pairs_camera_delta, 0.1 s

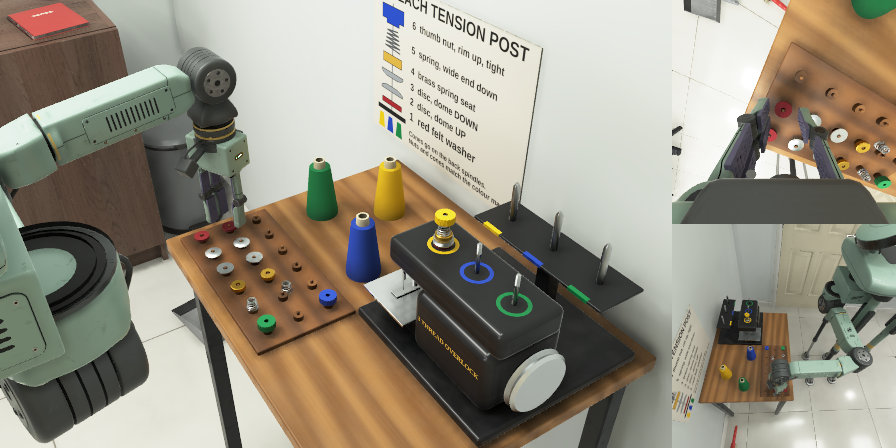R -181 -20 1172, 4 80 59, 84 30 -45, 36. Base. Camera 715, -3 -80 -59

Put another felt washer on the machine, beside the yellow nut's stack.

position x=+0 y=+3 z=+1 rotation rx=+0.1 ry=+0.0 rz=+0.1 | base forward=+0 left=+0 turn_left=+0.0
